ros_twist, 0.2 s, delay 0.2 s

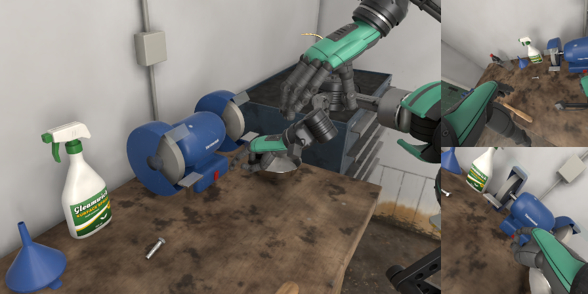R 494 -282 952, 17 -16 -97, 76 -61 23, 0, tips 33 78 95, 29 110 121, 5 40 64, -10 38 59, -22 38 55. L 459 -45 1231, 0 -1 -100, -100 0 0, 96, tips 15 12 123, 21 -106 124, 4 -106 125, -13 -107 122, -28 -104 102. Camera 717 466 1444, -16 -87 -47, -98 18 -1

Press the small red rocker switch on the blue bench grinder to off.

right_twist: {linear: {x: 0.025, y: -0.051, z: -0.096}, angular: {x: -0.37, y: -0.41, z: -0.26}}
right_gripper: {position: 0.000}
right_thumb: {thumb_x: 0.000, thumb_y: 0.000, thumb_z: 0.000}
right_index: {index_x: 0.000, index_y: 0.000, index_z: 0.000}
right_middle: {middle_x: 0.000, middle_y: 0.000, middle_z: 0.000}
right_ring: {ring_x: 0.000, ring_y: 0.000, ring_z: 0.000}
right_little: {little_x: 0.000, little_y: 0.000, little_z: 0.000}
left_twist: {linear: {x: 0.001, y: 0.000, z: -0.002}, angular: {x: 0.00, y: 0.00, z: 0.00}}
left_gripper: {position: 0.096}
left_thumb: {thumb_x: 0.000, thumb_y: 0.000, thumb_z: 0.000}
left_index: {index_x: 0.000, index_y: 0.000, index_z: 0.000}
left_middle: {middle_x: 0.000, middle_y: 0.000, middle_z: 0.000}
left_ring: {ring_x: 0.000, ring_y: 0.000, ring_z: 0.000}
left_little: {little_x: 0.000, little_y: 0.000, little_z: 0.000}
